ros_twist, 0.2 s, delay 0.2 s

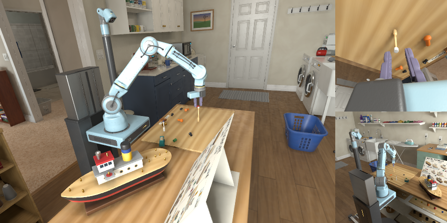R 548 239 969, 1 1 -100, -71 -71 -1, 26. Base. Camera 840 -836 1390, -40 83 -39, 91 41 -6

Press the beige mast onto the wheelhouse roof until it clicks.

twist: {linear: {x: -0.004, y: -0.009, z: -0.030}, angular: {x: 0.00, y: 0.00, z: 0.00}}
gripper: {position: 0.026}
cmd_vel: {linear: {x: 0.000, y: 0.000}, angular: {z: 0.00}}
